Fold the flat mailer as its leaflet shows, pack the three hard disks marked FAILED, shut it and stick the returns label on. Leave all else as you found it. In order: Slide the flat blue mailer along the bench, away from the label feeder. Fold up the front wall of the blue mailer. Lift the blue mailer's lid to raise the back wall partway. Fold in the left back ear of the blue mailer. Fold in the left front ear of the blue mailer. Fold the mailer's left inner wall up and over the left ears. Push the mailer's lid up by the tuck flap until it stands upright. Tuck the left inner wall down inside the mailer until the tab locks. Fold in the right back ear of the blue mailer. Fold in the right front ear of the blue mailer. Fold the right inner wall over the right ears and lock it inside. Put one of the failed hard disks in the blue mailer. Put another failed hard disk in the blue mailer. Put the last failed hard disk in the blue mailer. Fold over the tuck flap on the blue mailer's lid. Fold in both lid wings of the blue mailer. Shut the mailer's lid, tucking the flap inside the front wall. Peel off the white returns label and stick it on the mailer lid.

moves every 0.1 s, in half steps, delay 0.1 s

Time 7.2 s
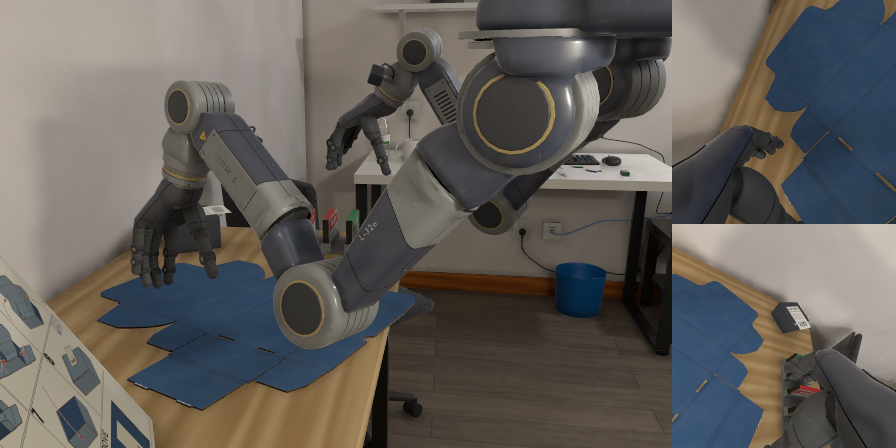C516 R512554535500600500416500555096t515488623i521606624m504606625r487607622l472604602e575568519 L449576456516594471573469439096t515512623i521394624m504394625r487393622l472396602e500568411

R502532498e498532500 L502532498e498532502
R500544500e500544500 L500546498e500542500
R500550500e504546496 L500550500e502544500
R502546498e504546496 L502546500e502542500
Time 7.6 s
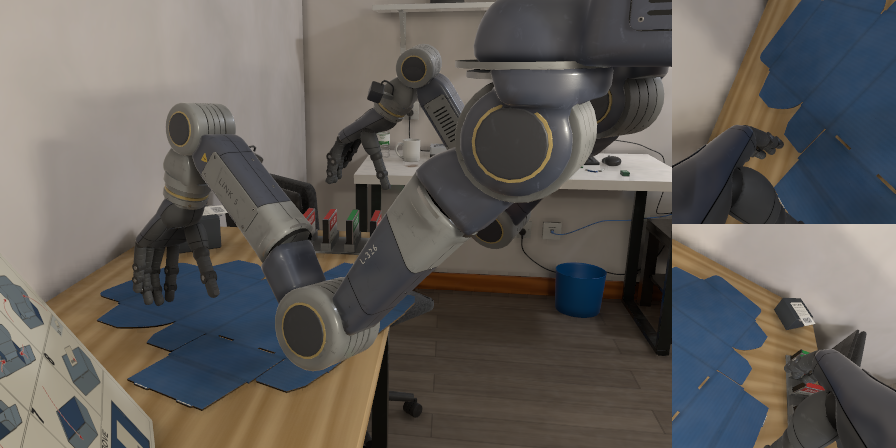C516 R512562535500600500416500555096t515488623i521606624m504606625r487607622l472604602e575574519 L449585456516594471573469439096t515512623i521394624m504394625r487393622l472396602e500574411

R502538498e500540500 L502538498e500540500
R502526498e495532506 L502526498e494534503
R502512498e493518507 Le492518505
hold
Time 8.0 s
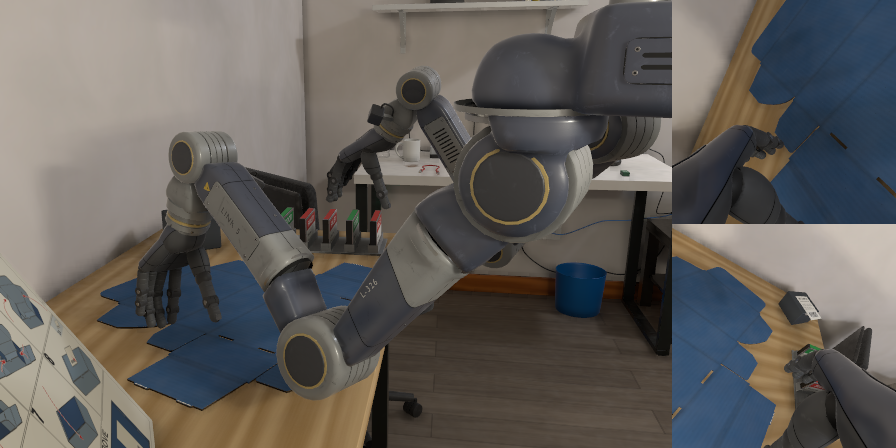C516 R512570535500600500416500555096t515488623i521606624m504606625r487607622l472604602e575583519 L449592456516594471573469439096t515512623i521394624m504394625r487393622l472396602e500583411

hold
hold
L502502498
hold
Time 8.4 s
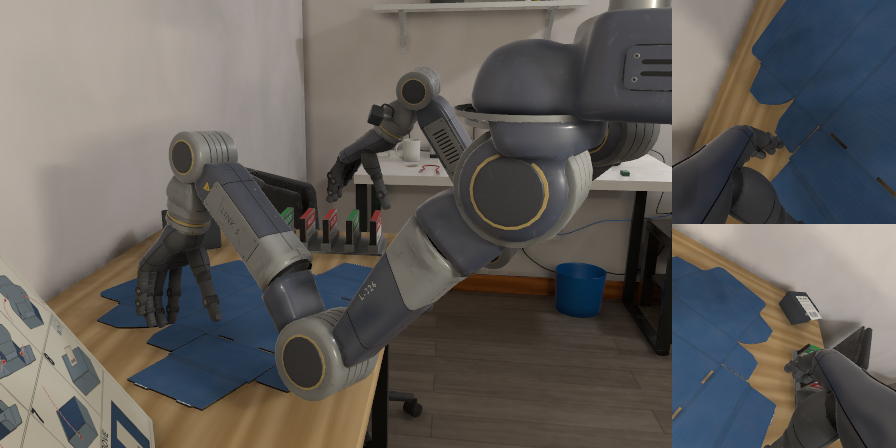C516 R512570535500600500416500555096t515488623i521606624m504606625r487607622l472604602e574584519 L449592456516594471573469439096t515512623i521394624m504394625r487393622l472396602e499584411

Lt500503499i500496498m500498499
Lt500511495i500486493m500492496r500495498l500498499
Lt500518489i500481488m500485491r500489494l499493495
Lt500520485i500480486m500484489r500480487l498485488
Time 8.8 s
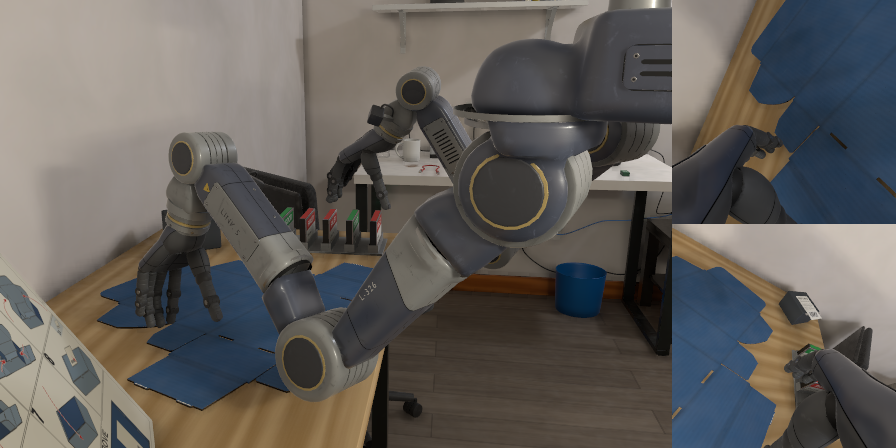C516 R512570535500600500416500555096t515488623i521606624m504606625r487607622l472604602e574584519 L449592456516594471573469439096t515522618i521384620m504386621r487388619l472394601e500584411

Lt500514488i500486488m500485488r500485488l498484485
Li500492492m500489491r500492492
Li500497496r500494494
Lr500495496
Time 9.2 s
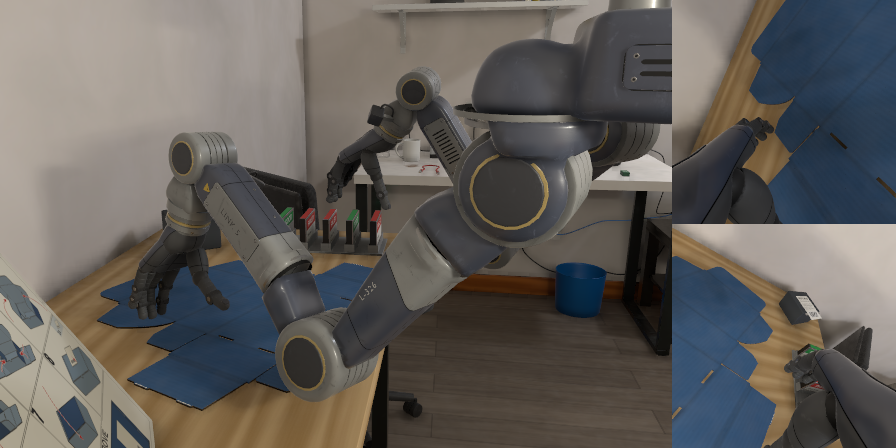C516 R512570535500600500416500555096t515488623i521606624m504606625r487607622l472604602e574584519 L449592456516594471573469439096t515536607i521371608m504371610r487374608l470380590e500584411

Ll499497496
Rt500497499i500504498m500502499
Rt499489495i500513494m500508496r500505498l500502499
Rt498482490i500520488m500517490r500512493l499507495 Ll499497496
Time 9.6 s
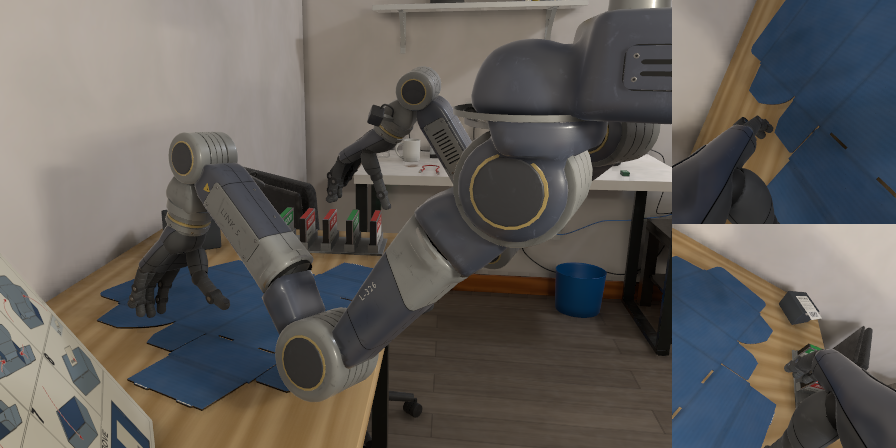C516 R512570535500600500416500555096t515487623i521606624m504607625r487607622l472604602e575584519 L449592456516594471573469439096t515536607i521371607m504369608r487369605l470379589e500584411

Rt503480486i500521485m500518487r500520486l498515488
Rt502485488m500512490r500515489l498517485
Ri500507492m500509492l499512488 Ll499497496
Rt498497497r500506494
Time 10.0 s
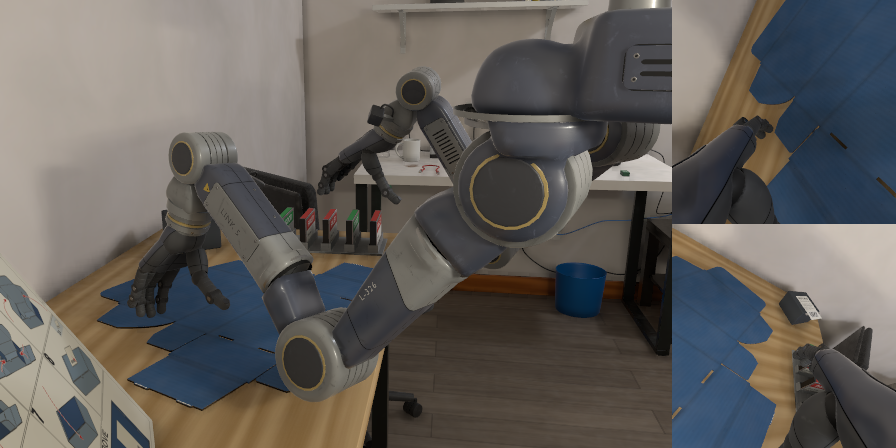C516 R512570535500600500416500555096t516464608i521629609m504627611r487626609l470621588e574584519 L449592456516594471573469439096t515536607i521371607m504369608r487369605l470379588e500584411

Rt497500499i500501498l499504495
R500504502502498502500t499504503i500493506m500495504r500495504l501496505 L497498494502500502500t500497503i500504504m500505504r500504504l502505505
R487534515507494515500t500511509i500486511m500488510r500489509l501488511 L482494475515496507500t500489509i500512510m500513510r500512510l502512511
R476568528512490527500t501512509i500487510m500488510r500489509l501488510 L468496457529490512500t500488510r500512510l501512510
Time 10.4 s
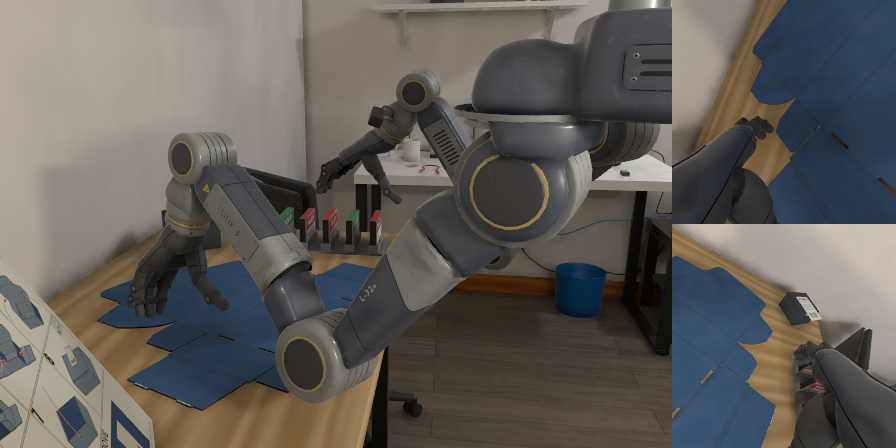C516 R512571536498600501415498553096t514466609i521627611m504627611r487626608l471619591e575584519 L448592455515595473573471439096t515535608i521372609m504372610r487371607l471382591e500584411

R480586530507490515500t501511508i500485510m500488509r500488508l501489509 L476518456531490515500t500490508i500512509m500512509r500513509l500511508
R486592525497494494500t501507504i500487507m500487508r500489507 L493538464527492514500t500493504i500512508m500512508r500513508
R486586519490498477500i500492504m500492504r500490506l500497502 L500528482517496507500t500495502i500512507m500511507r500511506
R487570515485500469500t500504502i500495502m500494503r500496503 Lt500496502i500507504m500506503r500505503
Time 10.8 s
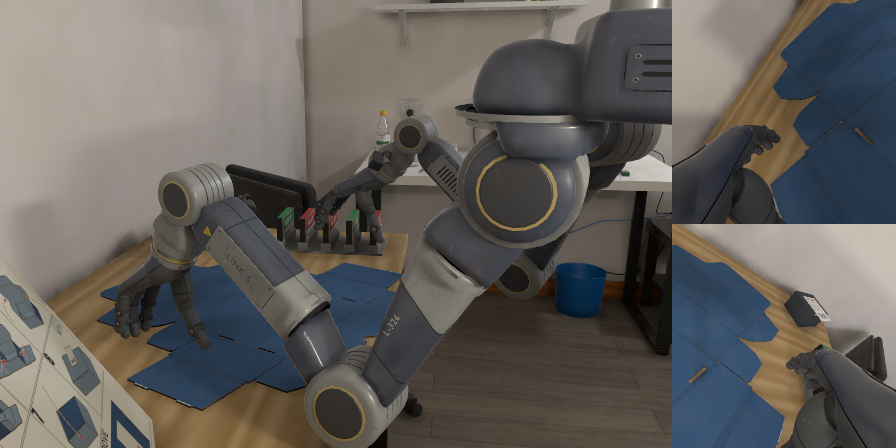C516 R507590542494600502413494548096t515478618i521608623m504611623r487611619l472605602e585594509 L444597447507600495579491440096t515522618i521388621m504388623r487388619l473398604e508593402

R493538509490500479500t500505503m500497502r500497502 L500500500t500494503i500504502m500504501r500503502
R500510500497500492500t500506503i500501500m500499500 L502500500t500495503i500501500m500501500
Rt500508502i500494502m500495501 Lt500493501i500507502m500504501
Rt500501500i500499500m500499500 Lt500500501i500501500m500500501
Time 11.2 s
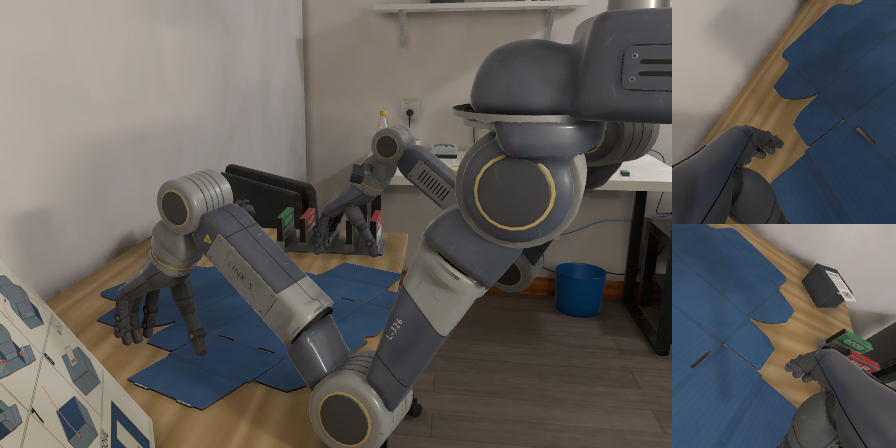C516 R506597543507600496413508548096t515485621i521607624m504607625r487607622l472605602e582592511 L444597448507600496579492440096t515516621i521394624m504393625r487393622l473399604e509594401

Rt500504501i500498500 Lt500495502m500501500
Rt500501501i500503499 Lt500499502m500499500
hold
Rt500499501i500501500 L502500500i500499500
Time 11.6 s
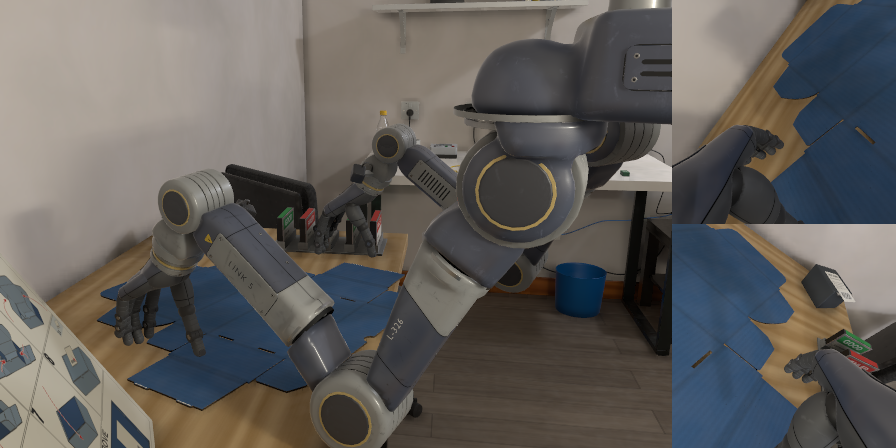C516 R506597543507600496413508548096t515488623i521606624m504606625r488607622l472605602e582592511 L444597448507600495579492440096t515511623i521395624m504394625r487393622l473399604e509594401

Lt500501500
hold
hold
hold
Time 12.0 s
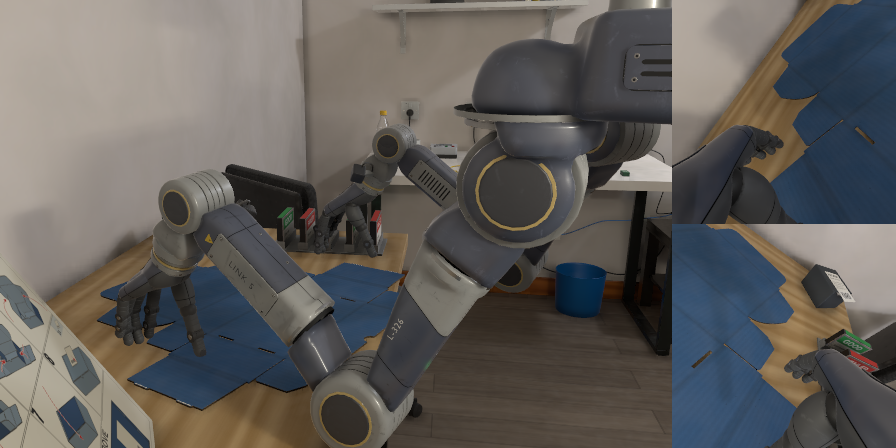C516 R506597543507600496413508548096t515487623i521606624m504606625r487607622l472605602e582592511 L444598448507600495579492440096t515513623i521394624m504394625r487393622l473399604e509594401

R502520498 L500520498
R502540498 L500538498
R502542498 L502542498
R504534498 L502536496500500502500
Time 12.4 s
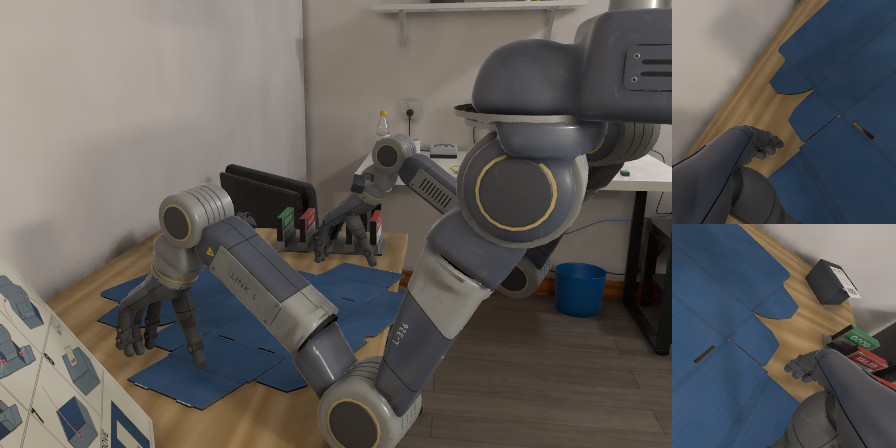C516 R506604543507600496413508548096t515488623i521606624m504606625r487607622l472605602e584594508 L444604448507600495579492440096t515512623i521394624m504394625r487393622l473399604e512596400

R511520491 L509520491
R517508487 L519512486
R513506491 L513510491
Rm500495501 Lm500506502
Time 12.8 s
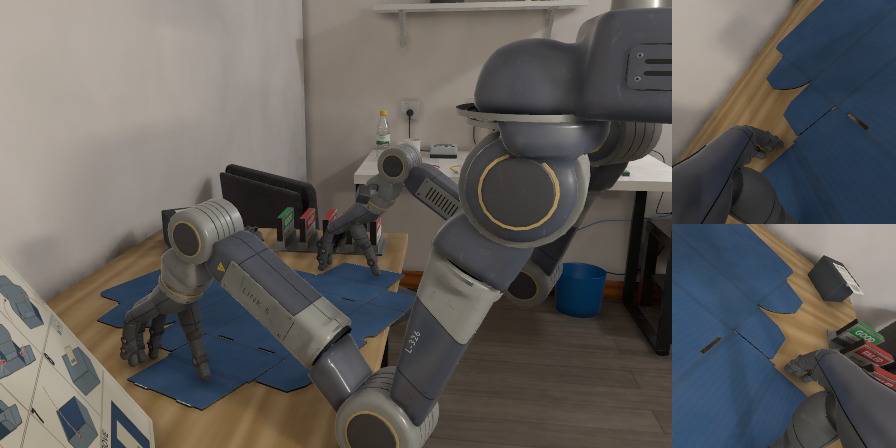C516 R508606542506600497413506548096t515488623i521606624m504611624r487607622l472605602e586596505 L446606446504600497579494440096t515512623i521394624m504387624r487393622l473399604e516598398

Rm500494502 Lm500508502
Rm500493502 Lm500509502
Rm500492502 Lm500511503
Rm500491502 Lm500512503 B497494506
Rm500491502 Lm499512503 B491484516
R506506497m501491502 Lm499513503 B486472527
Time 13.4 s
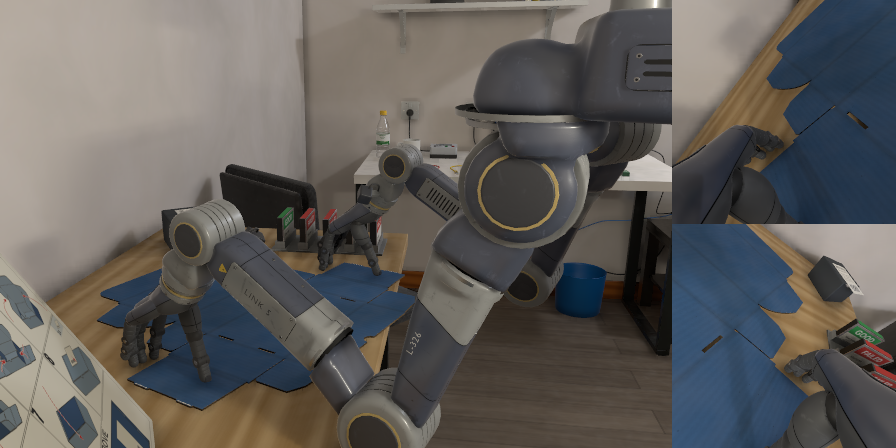C516 R508606542506600498412506548096t515488623i521606624m503609624r487607622l472605602e587596505 L446606446504600497580495440096t515512623i521394624m505388624r487393622l473399604e517598398

Lm499514503 B481462536
Rm501492502 Lm500515503 B477454544
Rm501492502 B474449550
Lm500512502 B473445553
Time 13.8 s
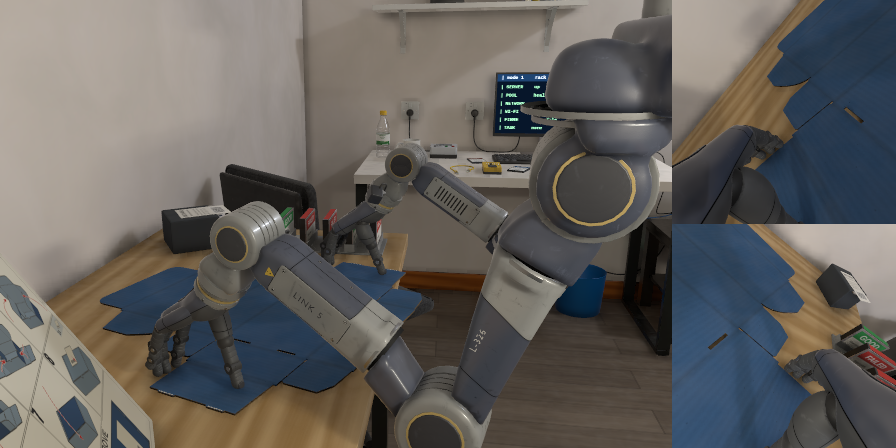C516 R511606542506600498408506538096t515488623i521606624m504607625r487607622l472605602e593596514 L459606440504600498586495449096t515512623i521393624m503392625r487393622l473398604e535598399

B473444554
B474446552
B476450549
Lm501509501 B479456543
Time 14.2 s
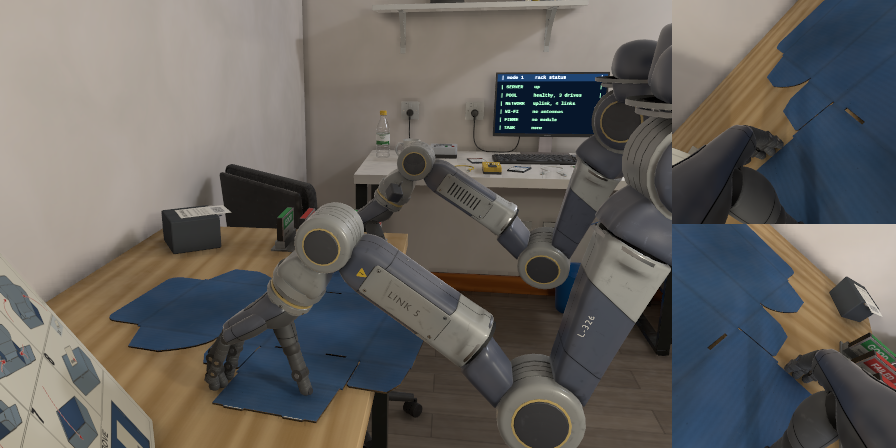C516 R515605542506600499402506521096t515488623i521606624m504606626r487607622l472605602e601596531 L483605433504600498594495465096t515512623i521394624m503395626r487393622l473398604e567598407

Lm501508501 B482464535
Rm500494501 B487474525
Lm501507501 B492485514
Lm501506501
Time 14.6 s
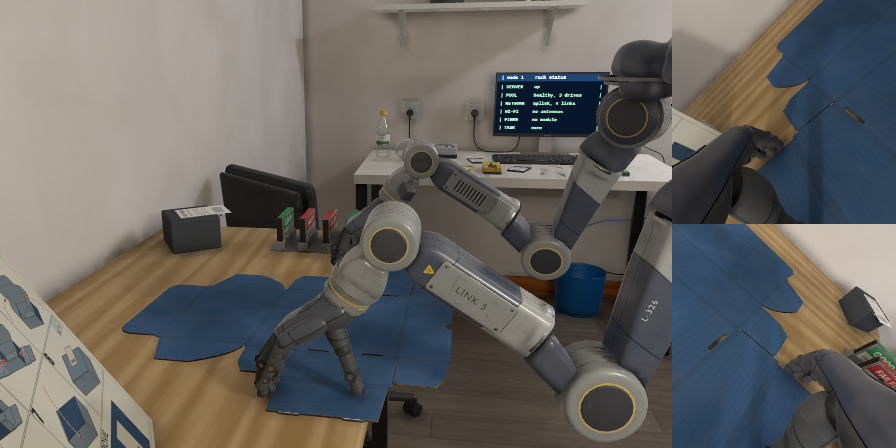C516 R517605543505600500401506512096t515488623i521606624m504606625r487607622l472605602e603596538 L495605431505600498596495474096t515512623i521394624m504397625r487393622l473398604e578598412

Lm501505501
hold
Lm499503502
Lm499502502
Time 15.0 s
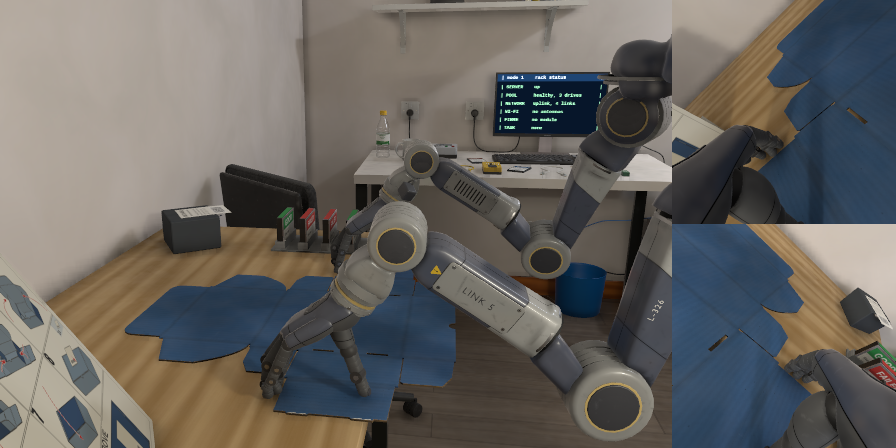C516 R517606543506600500401506512096t515488623i521606624m503605625r487607622l472605602e604596539 L496606430505600499597495474096t515512623i521394624m506398625r487393622l472398604e579598413

Lm498501502
Lm499501501
Lm499500501
hold
Rm501495501 Lm498499501
R498488500500500500500t500506501i500495501m501491500r500493500l500495503 L498490500500500500500t500494502i500505502m499506500r500507500l500506503
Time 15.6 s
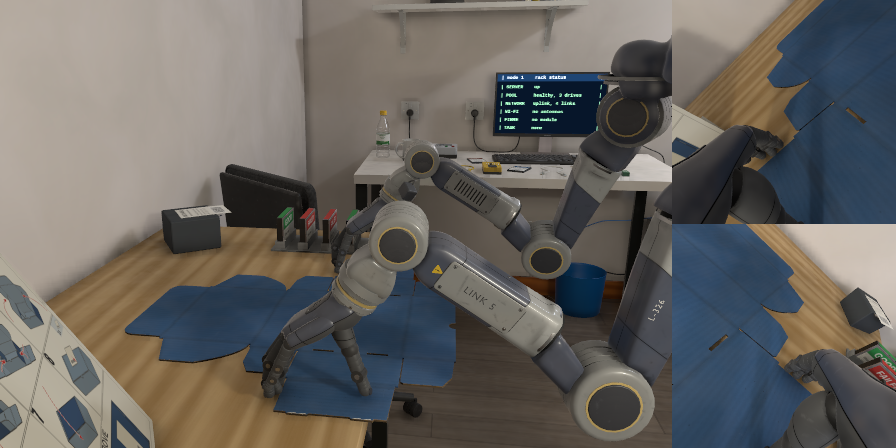C516 R517605543506600500401506511096t515488623i521606624m504606625r487607622l472605602e604596539 L496605431505600498597495475096t515512623i521394624m505397626r487393622l472398603e580598413

R496462500t500511501i500490501m500487500r500488500l500491505 L496462500t500489501i500511501m499510499r500512500l500511505
R489438493500492500500m500490500r500488500l500491504 L508440503504504506500i500510501m500509499l500511505
R482432473500472500500t500506500i500494500m500495500r500496500l500496502 L553440511516516523500t500489500i500511500m500511500r500511500l500512502
R472440456498458502500t500503501m500499500r500496500l500497501 L592454516525524538500t500489500i500511500m500512500r500511500l500512501
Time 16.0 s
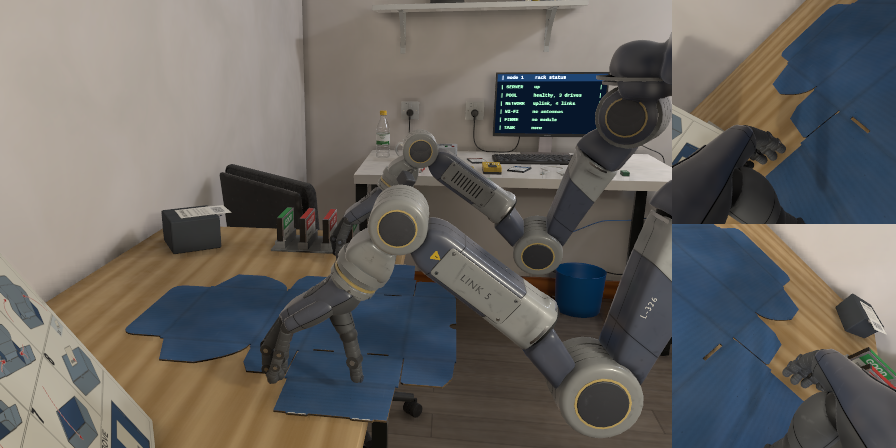C516 R516599543505600500401505509083t515497624i521597625m504594625r488596622l472596606e599594541 L496599431502600500596498473083t515502625i521404626m504405625r488404622l473409609e577597413

R465460443498454502500t500514501i500492501m500496500 L608474519530526542500t500488500i500512500m500512500r500511500l500511500
R458478437498456502500t500504501i500497501m500499500 L610492523530526542500t500488500i500511500m500512500r500511500l500503500
R456490437498458502500t500511500i500494501m500497500 L607504525528524540500t500489500i500511500m500505500r500511500l500503500
R457494439498460502500t500495499i500501500m500501500 L602508523527524538500t500491500i500505500m500505500r500505500
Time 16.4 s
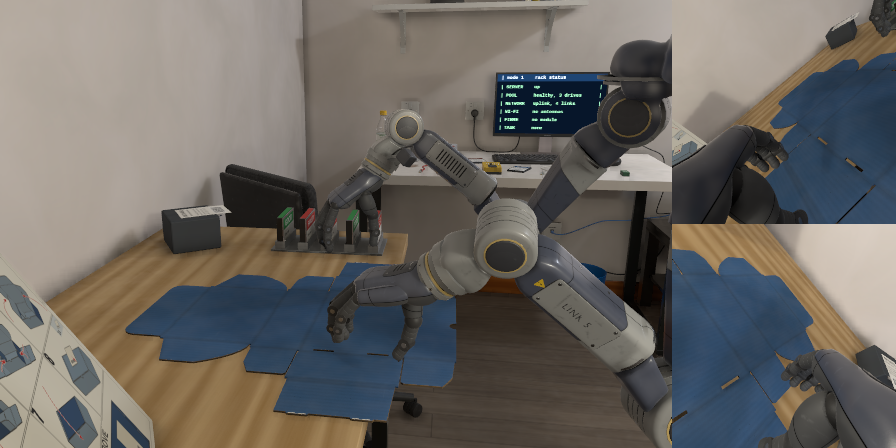C516 R508589531504600501403504476069t515507625i521590626m504591626r488593622l472593607e589586544 L516592437475594522585532459056t515489624i521417626m504419626r488417622l473422609e607604412

R459498441500460502500 L598512524527524538500t500497500i500505500m500504500r500505500
R459500439498460504500 L595520526525524538500t500502500i500501500m500501500
R459502439498460504500 L589530529525522538500t500495499i500506499m500502499
R457504439498458502500 L575548532527522536500t500498500i500501500m500501500e584444521
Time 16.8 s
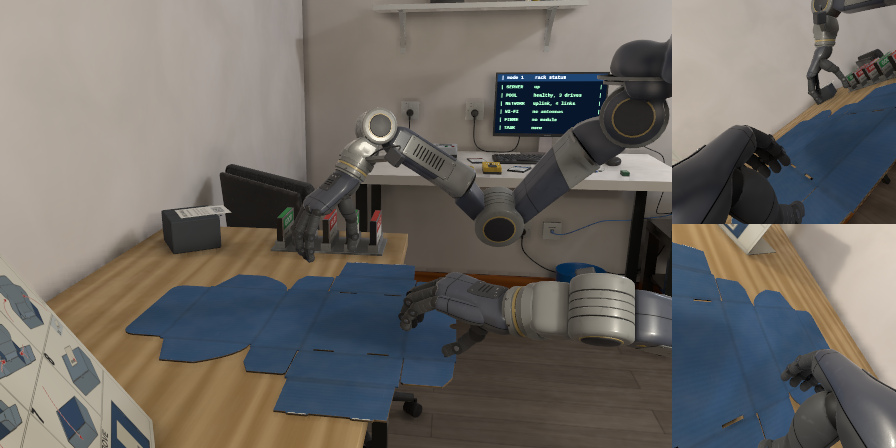C516 R498589518503600501415503447073t515503624i521591626m504591626r488592622l472593607e580580542 L537594443456577545563563454043t515483625i521425626m504425626r488424622l473423610e646596417

R456508437498458502500 L557562533525522536500t500493499i500504499m500503499
R463516445498462504500 L531564529523518534500t500501500i500498500m500501500
R472524458498468504500 L508560523518516527500i500499500
R484516477500480502500 L499536514509510515500
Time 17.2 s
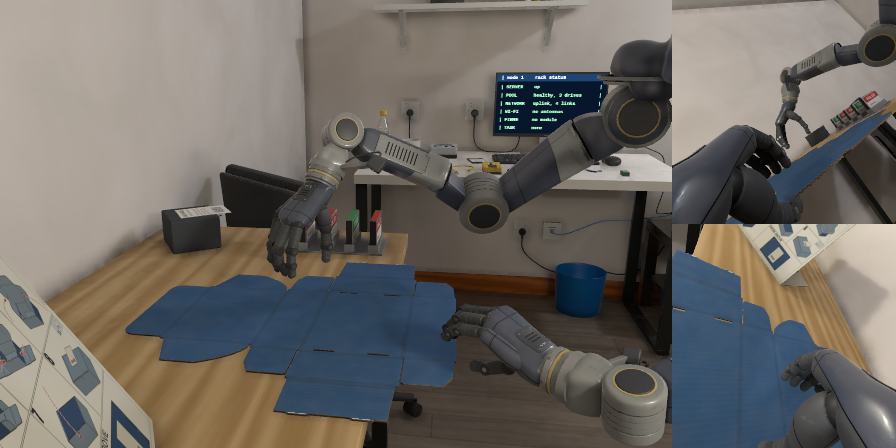C516 R489591505501600501435501424074t515502624i521591626m504591626r488592622l472593607e571572537 L549605451446554565537584461036t515478624i521428625m504427625r488425622l473423610e657588421

R495504492 L501512506503504506500m500499500
hold
L502498500500500500500
hold
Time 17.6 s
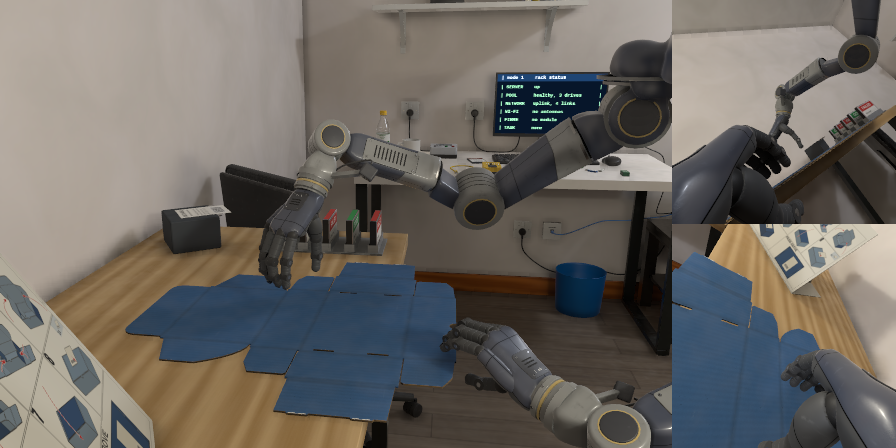C516 R486593502500600501443501418074t515502624i521591626m504591626r488592622l472593607e569570535 L549610453445547570529588463040t515481624i521426625m504426625r488425622l473423610e653591420

R502500500
hold
hold
hold
R504510500 L495500512t500496500i500504500m500504500r500506500l500504500
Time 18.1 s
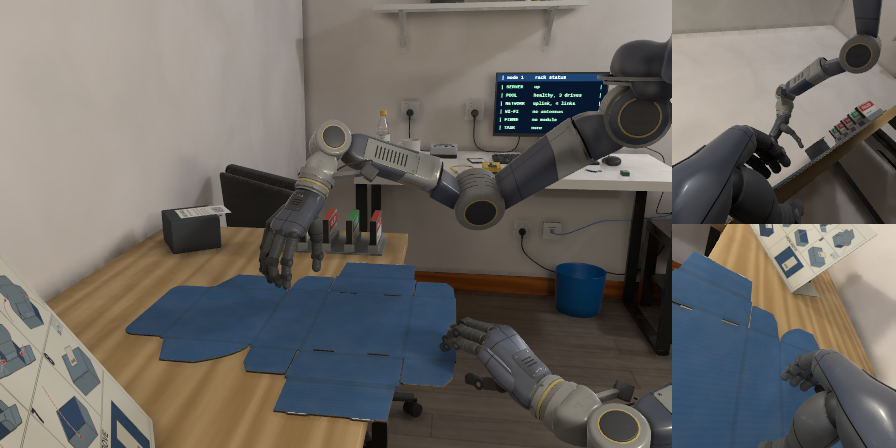C516 R487593502500600501442501418074t515502624i521591626m504591626r488592622l472593607e569570535 L548609453445547570529588463040t515481624i521426625m504426625r488425622l473423610e653591420

R504520502 L486500527500502500500
R504524504 L481500532t500496500i500504500m500504500r500506500
R504524502 L482500530t500496500i500504500m500504500r500506500l500504500
R504524502 L486500525i500504500m500504500r500506500l500504500
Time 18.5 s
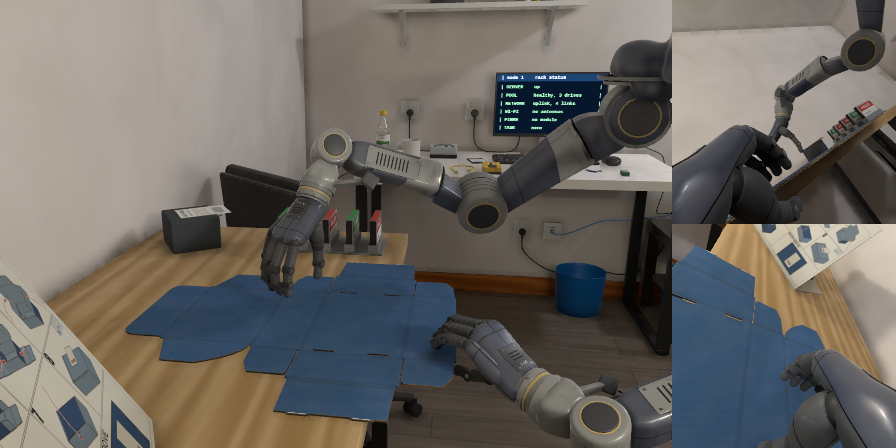C516 R487598502500600501442501418074t515502624i521591626m504591626r488592622l472593607e570572535 L545610459446547570529588463032t515477624i521430625m504430625r488432622l473427610e651592419

R504522504 L490500521t500497500i500504500m500504500r500506500l500505500
R504524504 L495498512t500497500i500504500m500504500r500506500l500505500
R504524502 Lt500496500i500504500m500504500r500506500l500506500
R504520502500502500500 Li500504500m500504500r500506499l500506500
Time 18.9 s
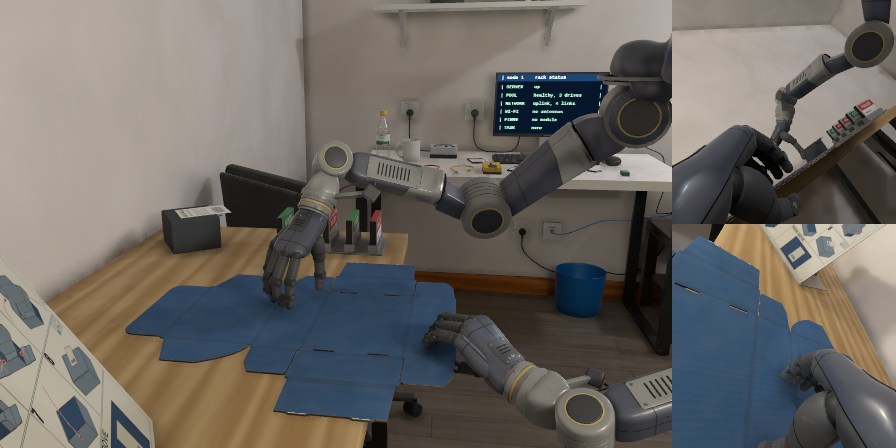C516 R488603503500600501442501418074t515502624i521591626m504591626r488592622l472593607e572574535 L543610462446547570529588463023t515473624i521435625m504435625r488439622l472433610e649593419

R502518500 Lt500496500i500505500m500504500r500506499l500506500
R502516500 Lt500496500i500505500m500504500r500501500l500506500
R502520500 Lt500496500i500505500m500504500l500506500
R502520500m499502500 Lt499496500i500505500m500504500l500506500
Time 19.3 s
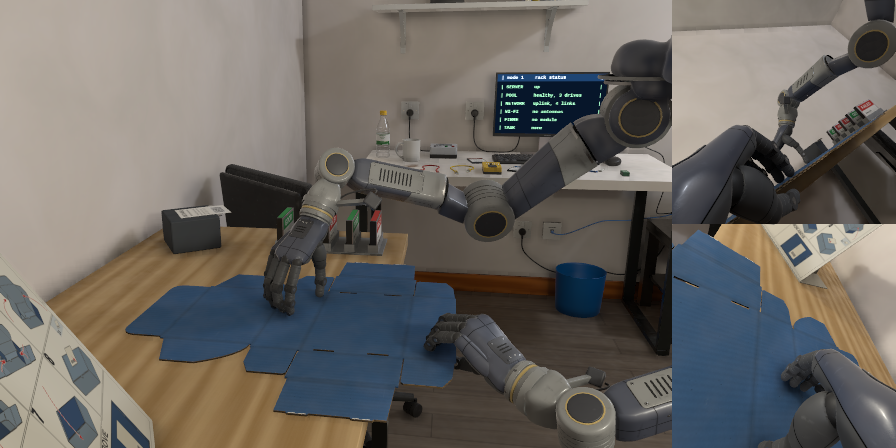C516 R488606503499600500442499419074t515502624i521591626m504590625r488592622l472593607e573576535 L543609462446547570528588463013t516468624i521441625m504440625r487443622l472441610e649593419

Ri500501499 Lt499496500i500502500m500505500l500505500
L498502500t500496500i500500499m500505500
Rm500503501 Lt500496500i500499500m501500500
Rt499501501i500502500 Lt500496499i500503499m500501499r500502499
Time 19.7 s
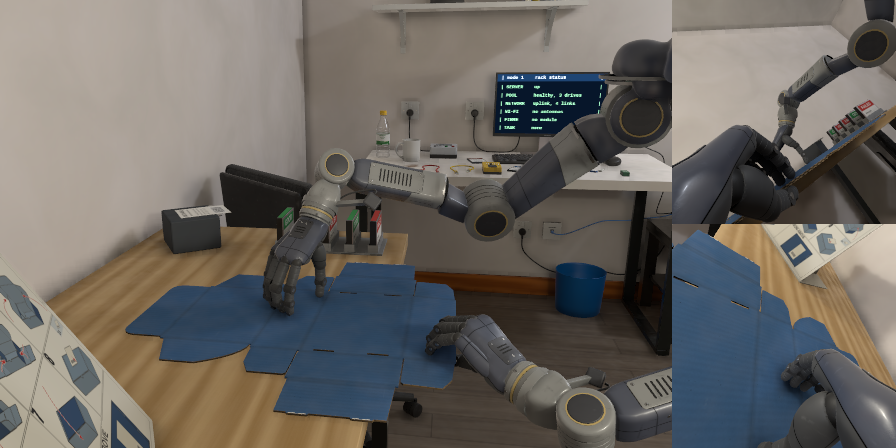C516 R487606502499600500442500419074t515501624i521591625m504590624r488592622l472593607e573575535 L543609462446547570528589463007t515465624i521443625m504443626r487443622l472447610e649594419

L498494500500500498500t501489496i500508498m500504498
Rm499504501 L496472500499500492500t502482493i499512496m500507497r500503499
R504520502 L494446501497500484500t502482493i499512496m500507497
Ri500499500 L486420503494500476500
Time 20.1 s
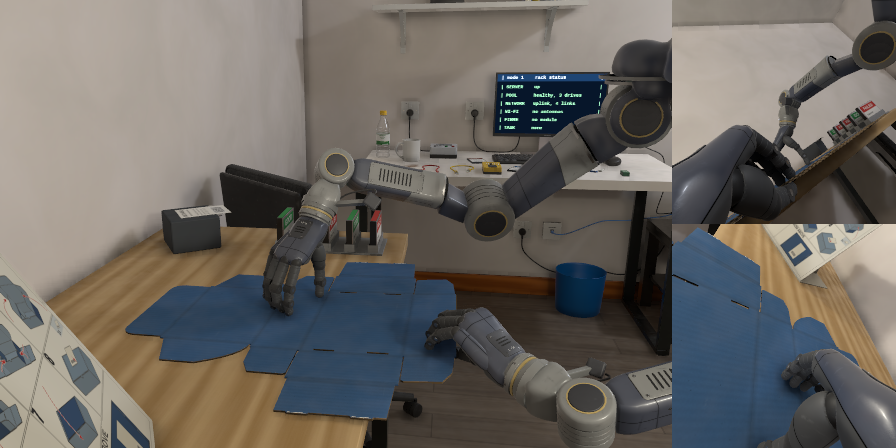C516 R487606502499600501442500419075t515501625i521593625m504590625r488592622l472593607e573575535 L543606462448549570532587463001t516460623i521445625m504445625r487445621l472447610e649593418

Rm499505501 L476404504493500470500t501484494r500501500l500501500
Rt499501499 L464400507495500470500r500501500
L455402510495500470500i500511495
Rm500506502 L447410511495500468500
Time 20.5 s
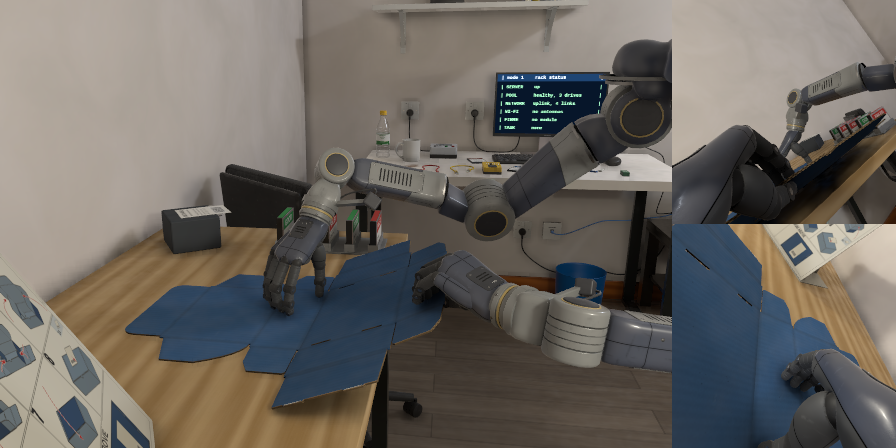C516 R487606502499600501442500419075t515501624i521592625m504591625r488592622l472593607e573575535 L537586463460562568549577459000t516460623i521445625m504447624r487447621l472448610e643597414

L439418513495500468500t500483493i499512495m501502500r500501500
Rt499502500 L437430513496500472500
L439442511496498476500
Rm500507501 L455462508496498482500
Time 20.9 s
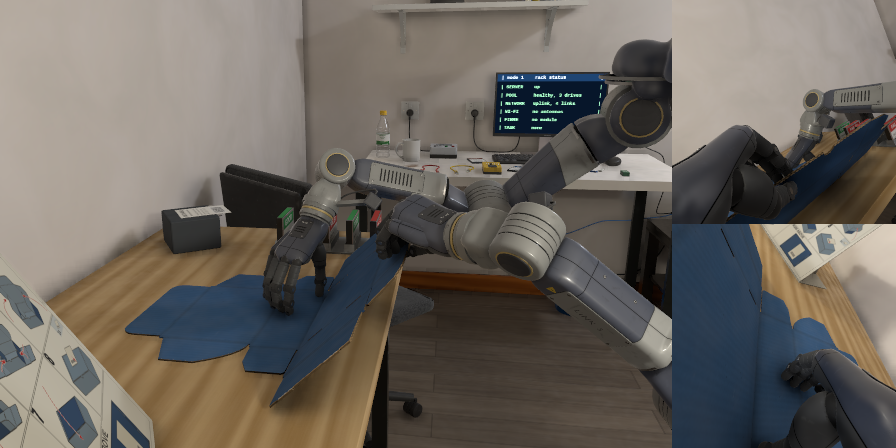C516 R487606503499600500441499419075t515502624i521592625m504591625r488592622l472593607e573576535 L523568466476572565565562456000t516460623i520445625m505448624r487448621l472448610e603604412

L474480506499500490500
Rt498502501 L502502502500500502500r500501500
L528522496503500510500
Rt498501501 L551546492504500520500
